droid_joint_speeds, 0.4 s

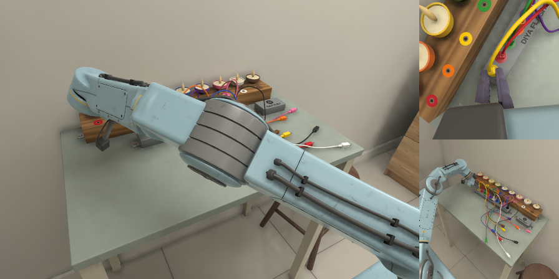R joints -50 65 -42 47 -26 82 58, 701 308 856, 41 -50 -76, -76 -65 1, 11. Torso joints 374. Base. Camera 91 419 1244, 71 -38 -60, -45 -89 2

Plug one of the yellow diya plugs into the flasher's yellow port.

[0.00, 0.04, 0.01, 0.04, 0.03, -0.08, 0.07, 1.00, 0.000, 0.000, 0.000, 0.000]
